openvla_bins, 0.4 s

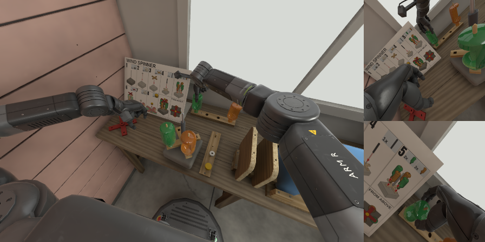R 87 -140 712, 2 62 78, 21 -77 61, 54, tips 15 10 124, 24 78 126, 6 80 126, -10 41 66, -22 39 59. L -187 2 573, 1 63 78, -51 67 -54, 35, tips 15 -12 124, 15 -81 125, 6 -44 74, -10 -40 66, -22 -39 59. Base. Head 16 48. Camera 1367, -1 -63 -78

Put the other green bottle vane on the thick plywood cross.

128 125 125 128 128 128 92 129 142 126 127 126 127 128 122 126 128 128 125 129 128 126 128 128 128 128 128 128 94 128 128 128 128 128 128 128 128 128 128 128 128 128 128 128 128 128 128 128 128
